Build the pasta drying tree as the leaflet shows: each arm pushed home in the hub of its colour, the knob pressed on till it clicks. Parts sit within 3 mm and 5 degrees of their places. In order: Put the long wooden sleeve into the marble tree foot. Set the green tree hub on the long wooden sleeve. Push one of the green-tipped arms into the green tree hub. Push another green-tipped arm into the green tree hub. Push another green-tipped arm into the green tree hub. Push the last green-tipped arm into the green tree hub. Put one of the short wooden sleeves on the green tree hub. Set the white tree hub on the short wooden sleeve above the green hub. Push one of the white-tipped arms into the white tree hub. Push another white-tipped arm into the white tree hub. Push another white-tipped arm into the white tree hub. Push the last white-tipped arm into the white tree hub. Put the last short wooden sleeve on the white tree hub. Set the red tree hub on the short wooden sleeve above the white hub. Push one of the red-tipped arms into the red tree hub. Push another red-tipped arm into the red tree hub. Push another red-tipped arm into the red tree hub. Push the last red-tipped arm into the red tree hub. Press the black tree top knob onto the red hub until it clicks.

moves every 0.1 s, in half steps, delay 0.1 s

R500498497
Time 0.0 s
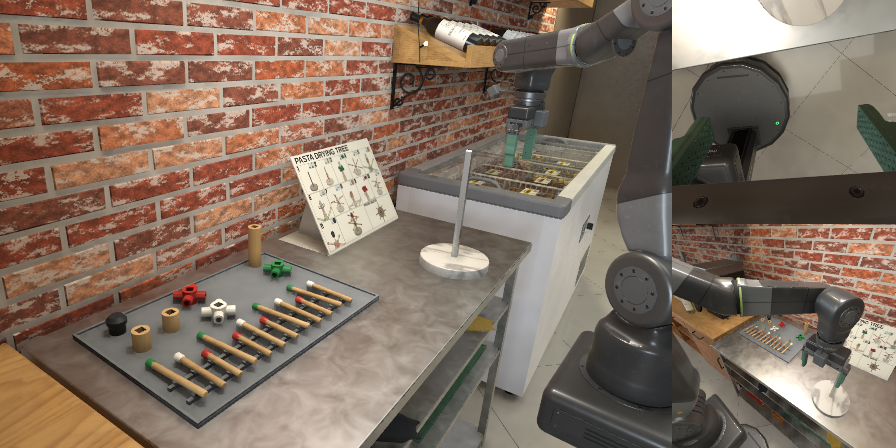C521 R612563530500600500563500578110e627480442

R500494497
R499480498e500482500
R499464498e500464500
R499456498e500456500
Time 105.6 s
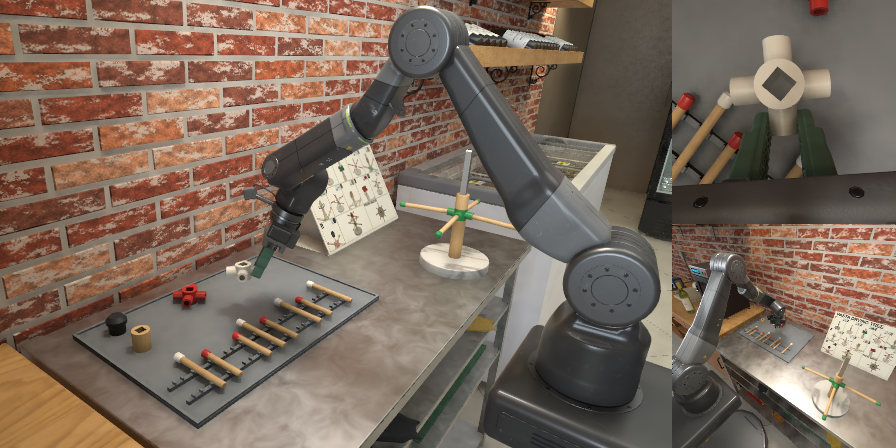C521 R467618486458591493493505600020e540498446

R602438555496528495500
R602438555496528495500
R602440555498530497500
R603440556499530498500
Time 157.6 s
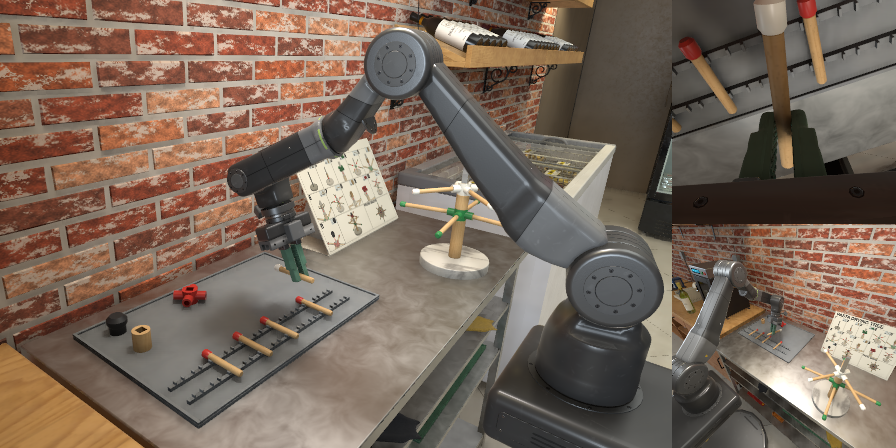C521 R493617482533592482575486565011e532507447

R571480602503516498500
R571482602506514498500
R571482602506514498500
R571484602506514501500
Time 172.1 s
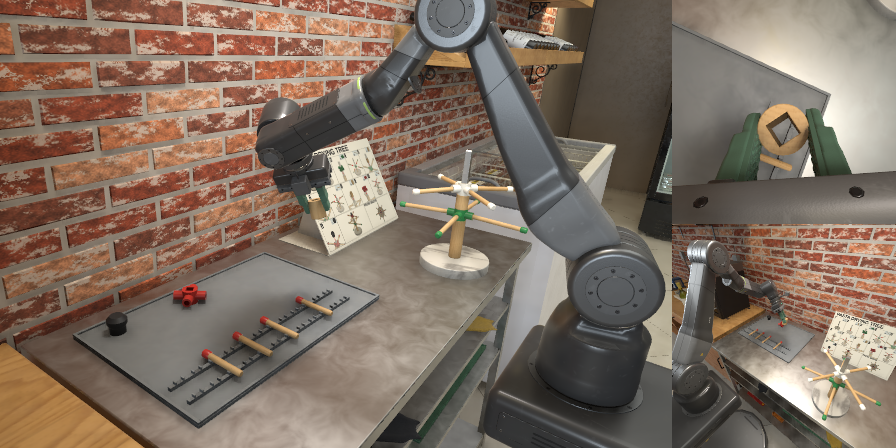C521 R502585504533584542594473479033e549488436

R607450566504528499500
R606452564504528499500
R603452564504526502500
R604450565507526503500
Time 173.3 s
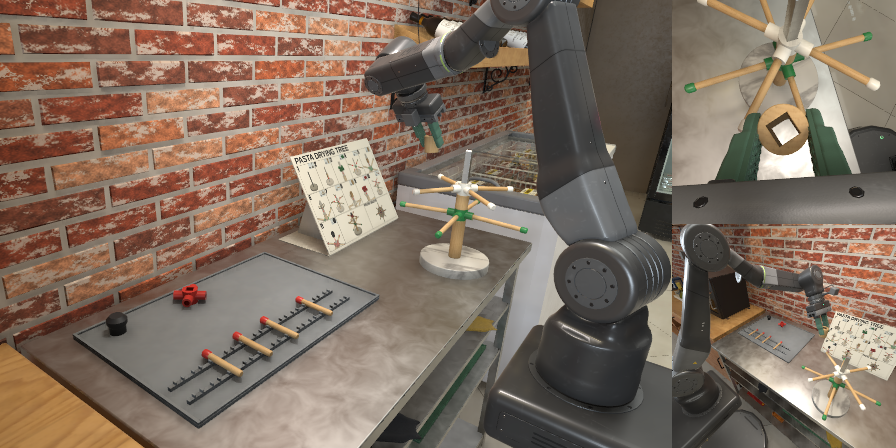C521 R567556545547583529568487428033e577480449

R595476559512522506500
R581488550509518506500
R564498537506514505500
R541504522505510504500
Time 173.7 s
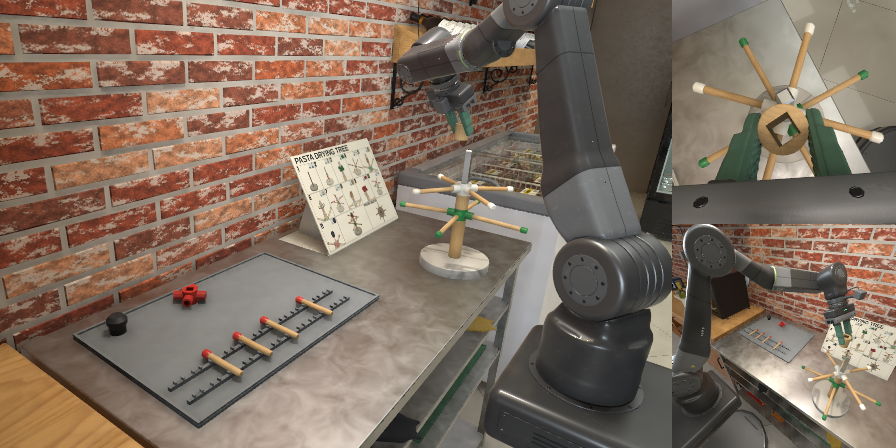C521 R587551559547584528555497417033e583481456

R523506511502506503500
R510504503
hold
hold
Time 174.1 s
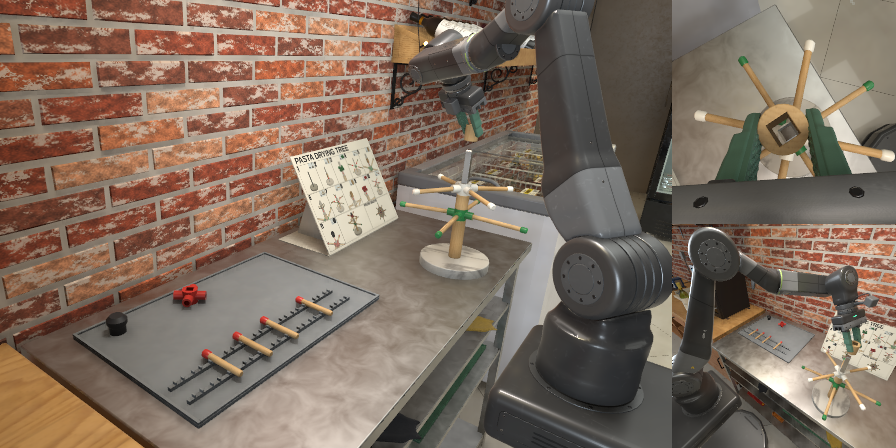C521 R593553562546584528551500414033e585482459

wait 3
R498498494
R497498492
hold
hold
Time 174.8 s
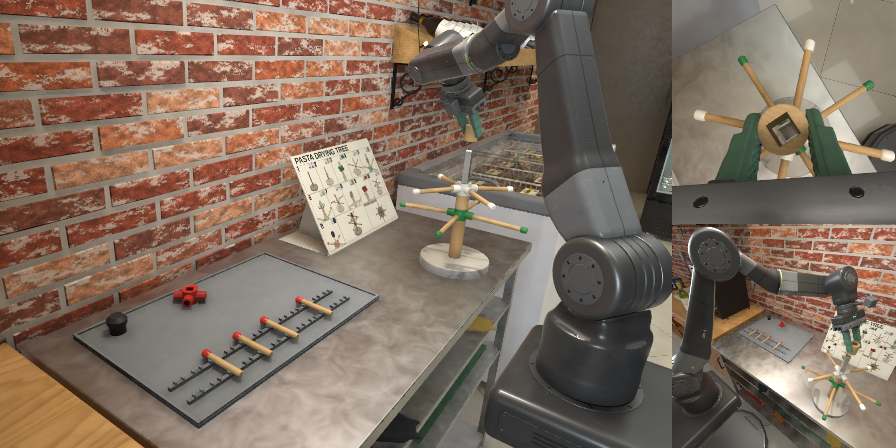C521 R592553562546584528551500414033e585482459

hold
R501510494
R503524493
R504528495
R502528496
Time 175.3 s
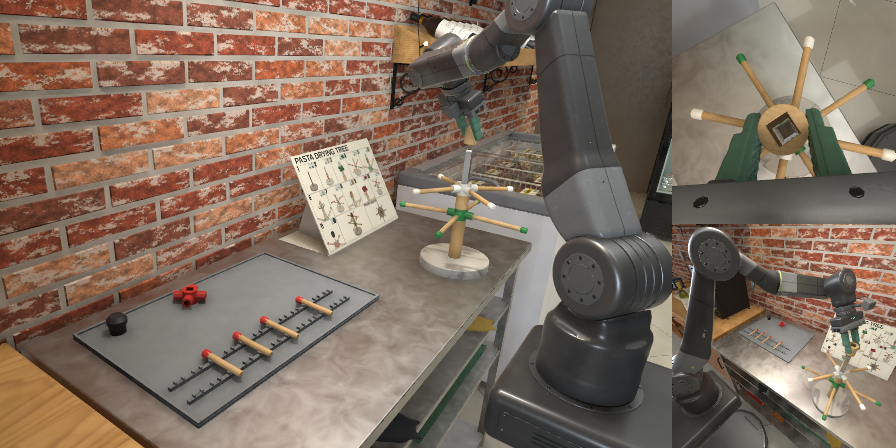C521 R593556562546584528551500414033e585483459

R500528497
R500534497
R500556497
R499570496
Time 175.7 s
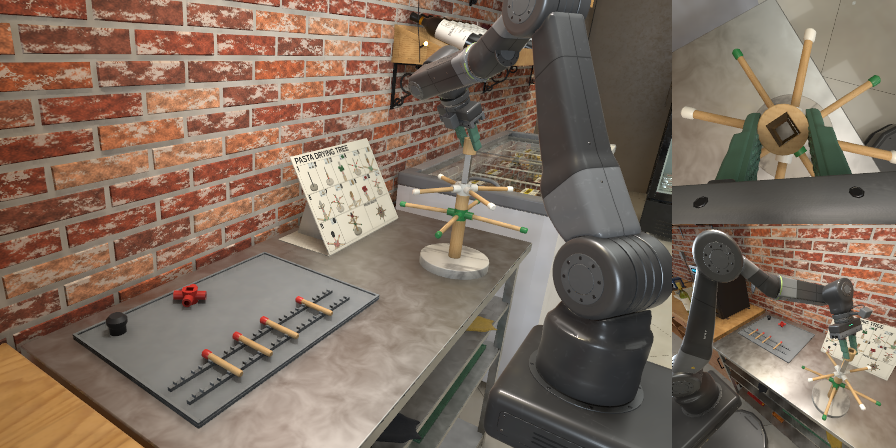C521 R593562562546584528551500414033e585484461

R499572496
R502562496
R500542497
R500522497
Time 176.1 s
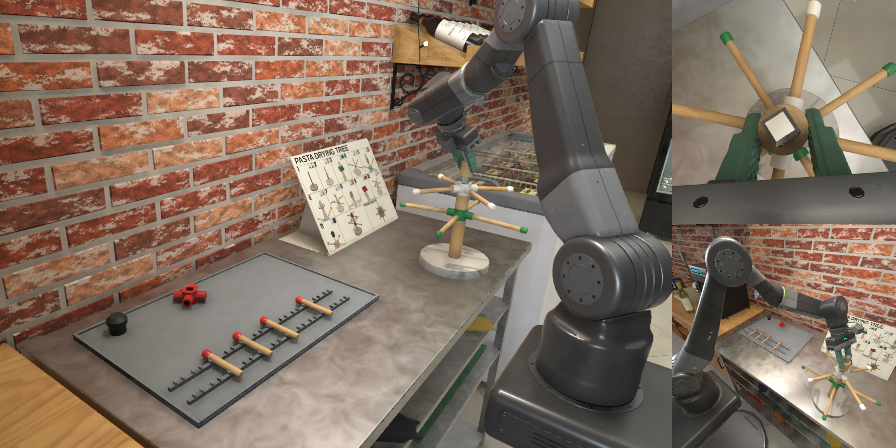C521 R593577562547584527551500414033e583487466

R501508494
hold
hold
R500498497500500500520
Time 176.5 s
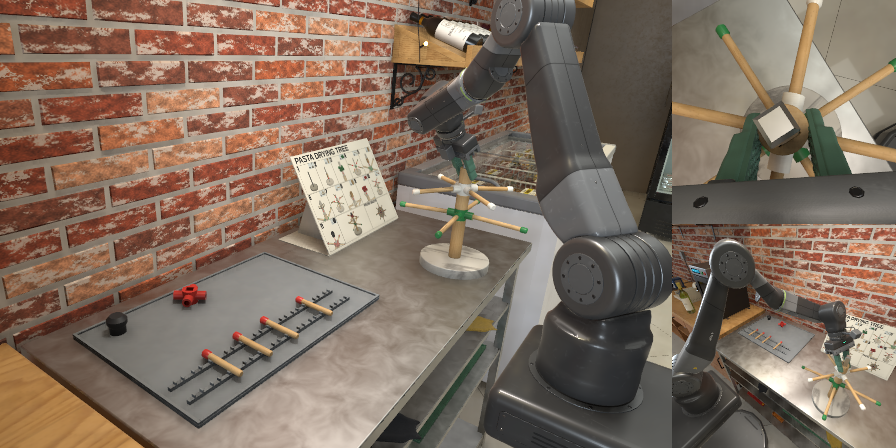C521 R593581562546584528551500414033e582488467

hold
hold
hold
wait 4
R491482491
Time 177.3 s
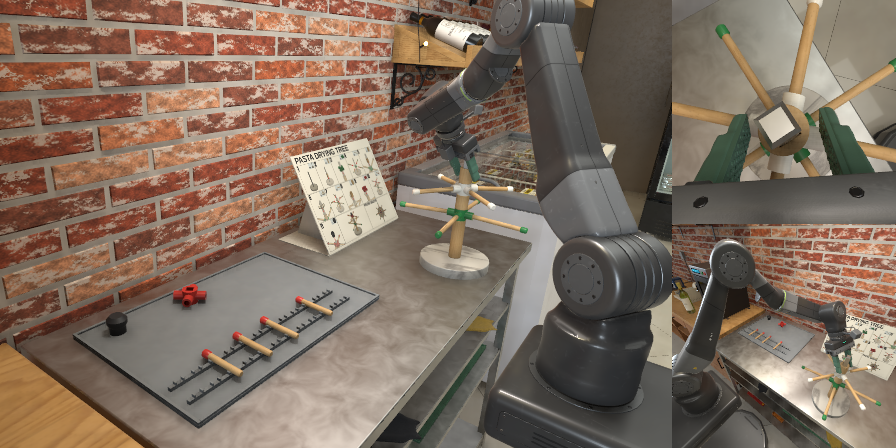C521 R593581562546584528551500414053e582488467

R482468486
R476466480
R470474480497498500500
R449484470494494499500
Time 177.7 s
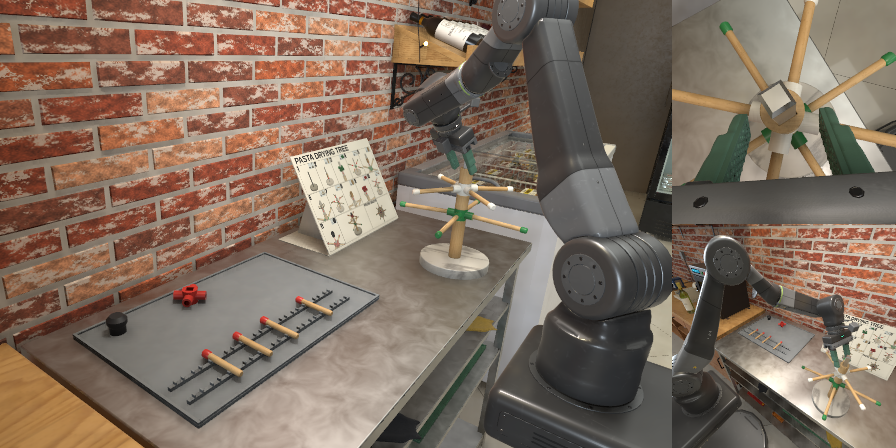C521 R589575559546584528551500414053e582486464

R428498458492492499500
R406510449489486498500
R394520446489482498484
R387528443489478498500
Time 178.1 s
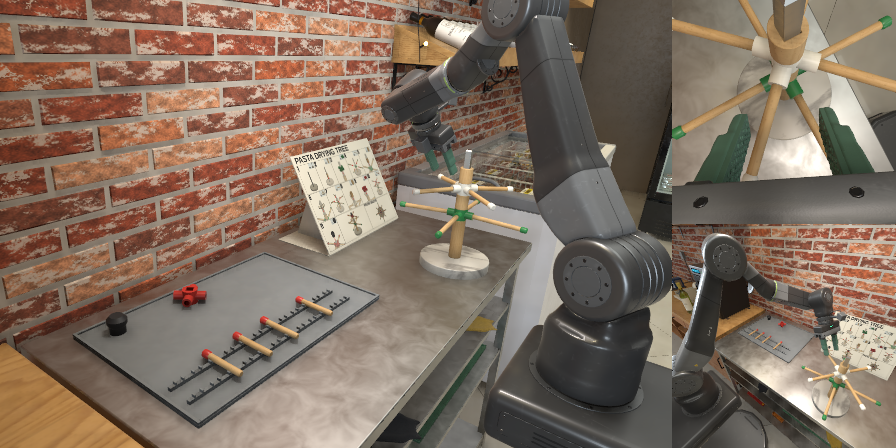C521 R572576551545585526558494419053e576485460

R387530443488478497500
R387532446488476497500
R388536448489476498500
R391538448492476499500
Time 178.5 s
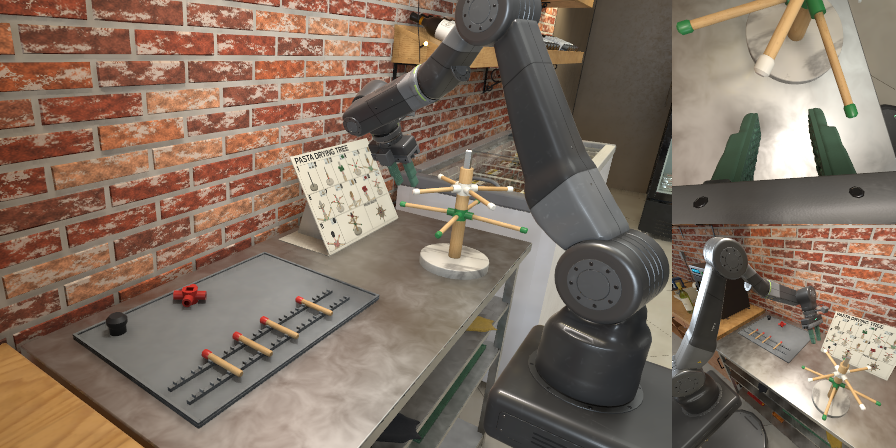C521 R547583539543586526571485431037e565487456

R391536448492476499500
R388536448493476497500
R389538449494476499500
R389540449496476501500
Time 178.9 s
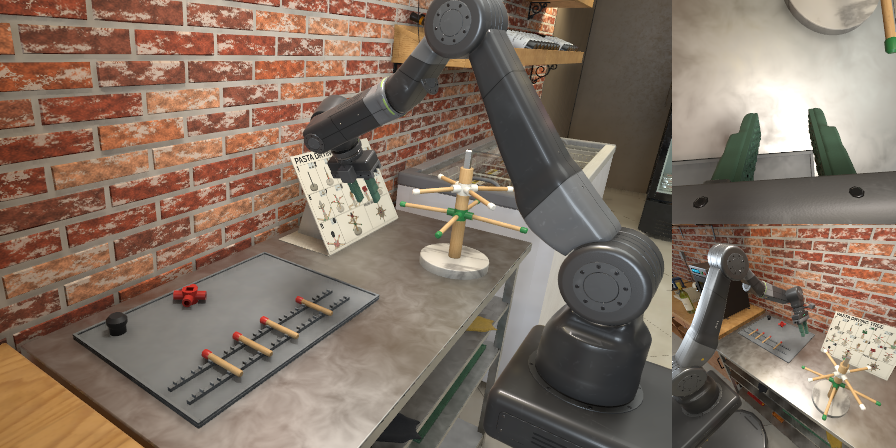C521 R523591528540587529582480446037e552492452

R391538448497476502500
R389538449497476502500
R389538449498476504500
R389538449499476506500
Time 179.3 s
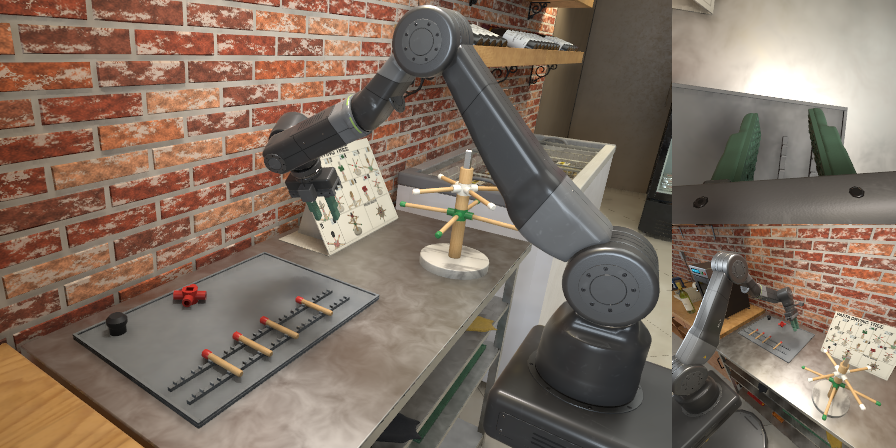C521 R496601516533588534591480464037e537502446

R391538448499476506500
R389538449500478507500
R388540451501478509500
R389540449501478509500
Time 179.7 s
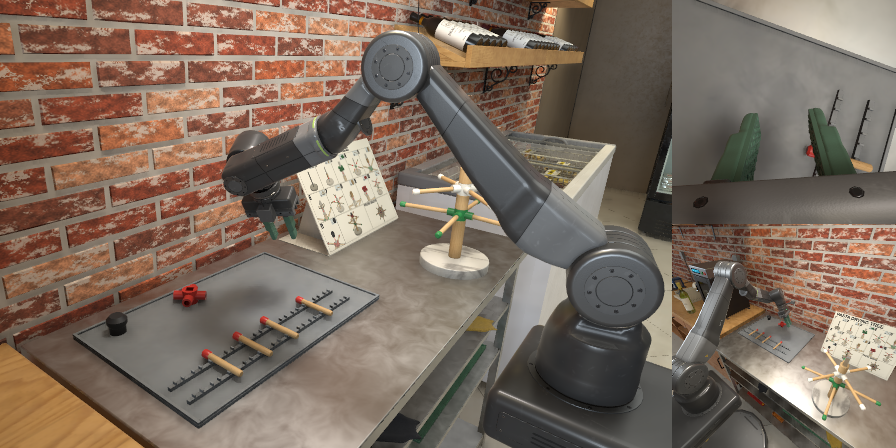C521 R474608507524589538596483478037e528509442

R389540449501478509500
R389540449501478512500
R389540449502478513500
R394540453503478515500
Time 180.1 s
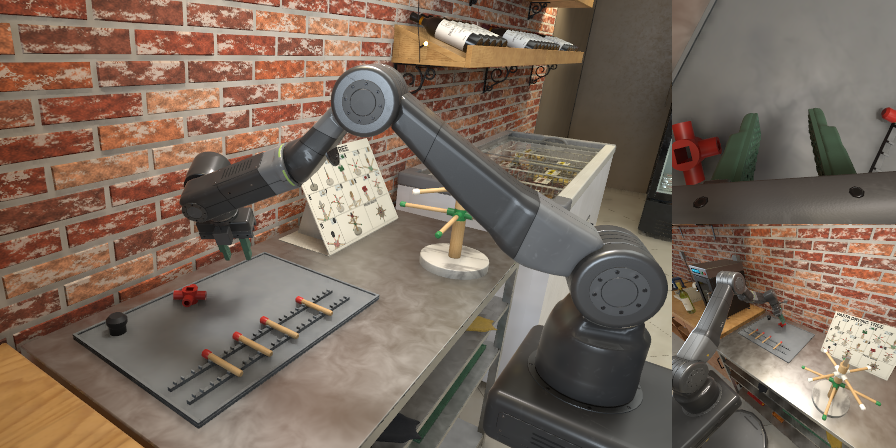C521 R450618496512590542599490494037e517520435

R404540456502480513500
R423538465503484510500
R440534475501488509500
R461524484502492506500
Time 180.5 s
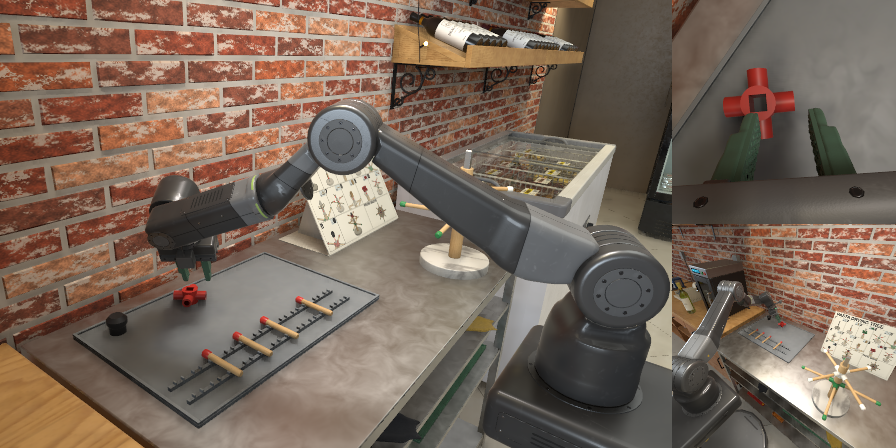C521 R430626487499589545600497507037e509533429

R479514491501494504500
R492504496
hold
R503498500
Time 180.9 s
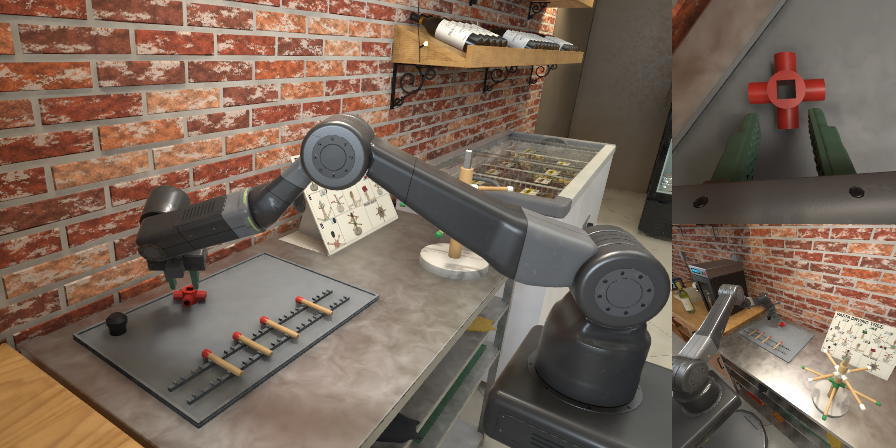C521 R426629485496589545599500510037e506539428

hold
hold
hold
R504498502
R506498505
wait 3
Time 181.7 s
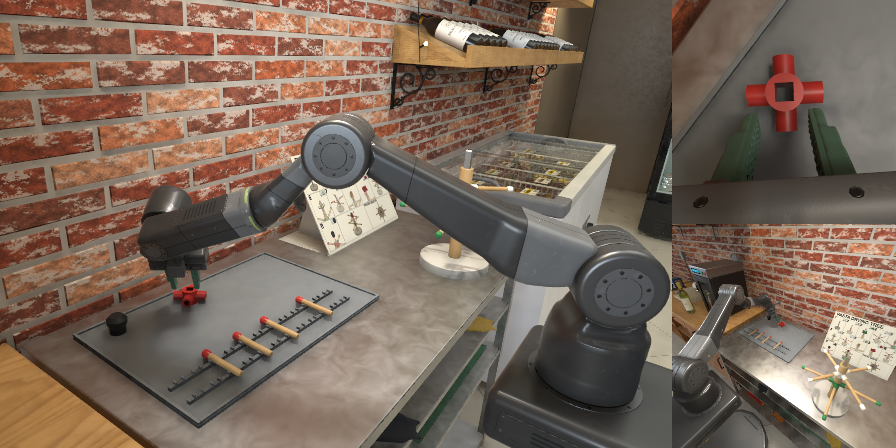C521 R426629485496589545599500510037e506538428

R503510500500502500500
R504524502500504500500
R504536502501506502500
R504538502
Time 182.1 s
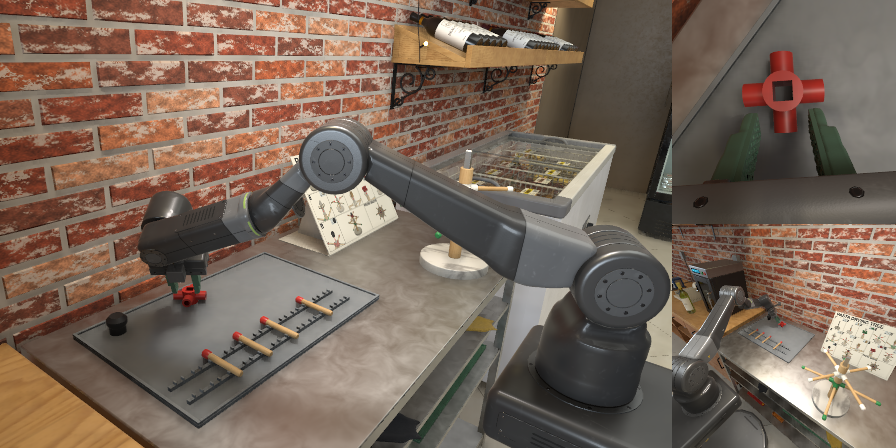C521 R426634486497589545600500507037e505542429

R506536501
R503528500500500500500
R503514500
R503504500
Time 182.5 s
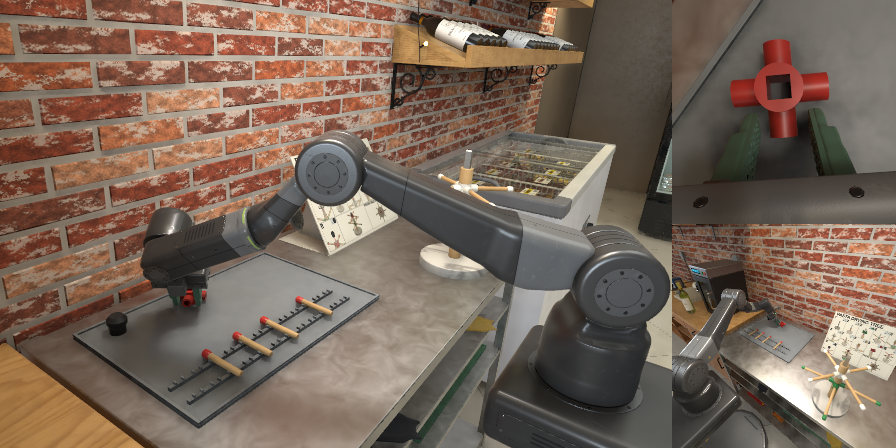C521 R426641486497589546600500507037e504546429

hold
R503498500500500500464
hold
hold
hold
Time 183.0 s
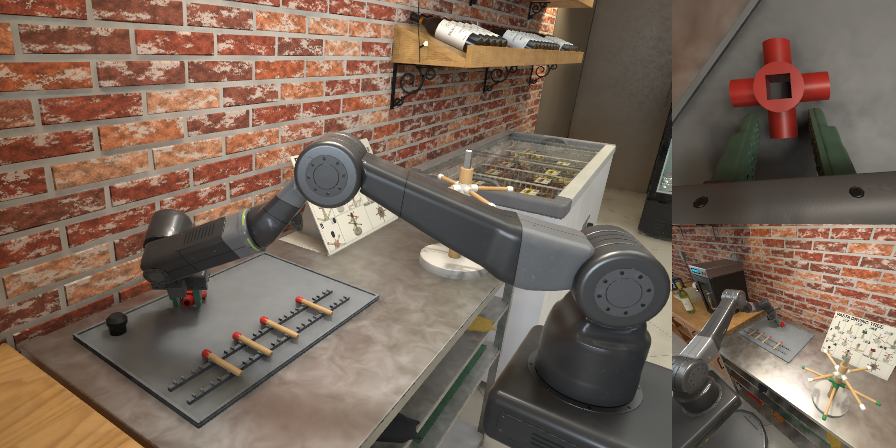C521 R426641486497589546600500507037e504546429

hold
hold
R503494500
R503484500
R503470500
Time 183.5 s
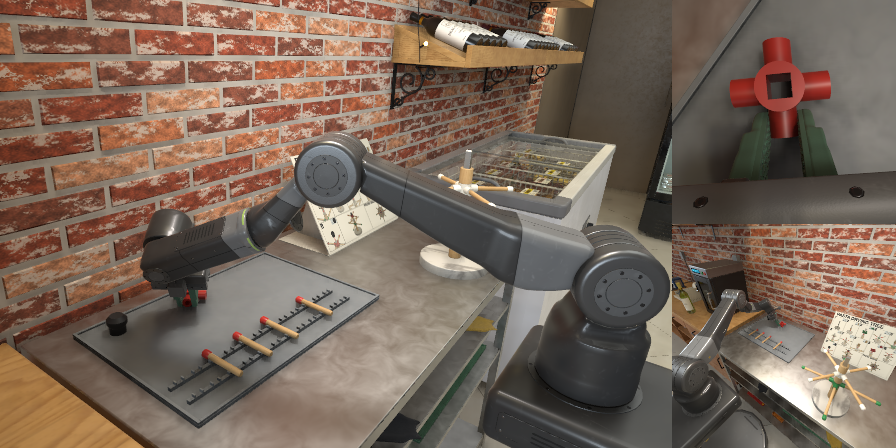C521 R426640486497589546600500507020e504545429

R504460499
R504458499
R503464500
R501476502
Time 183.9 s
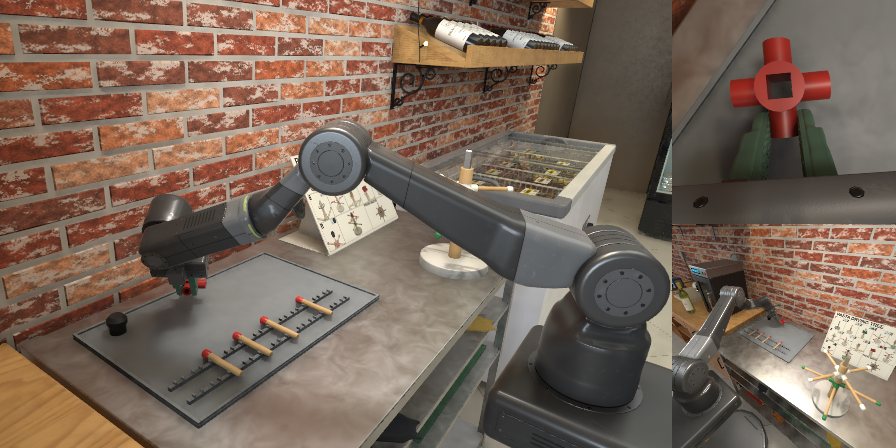C521 R427633486497589546600500507020e505541428

R501488502
hold
hold
R516484505499500498500
R535470514498500497500
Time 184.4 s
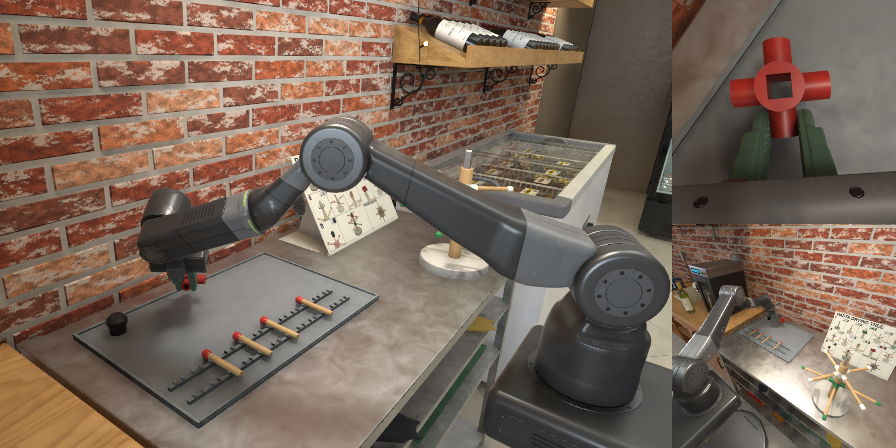C521 R426631486497589546600500507020e506540428

R562452527497502492500
R585444535496506488500
R598438540495506486500
R606438544495508486500
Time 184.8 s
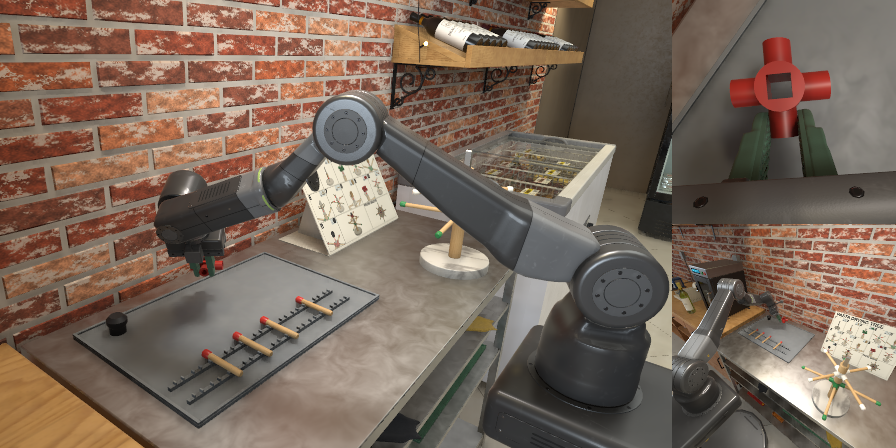C521 R438622491502590544600495505020e512528431

R612438545496508488500
R613440547496508488500
R614442548497510490500
R611442548496510491500
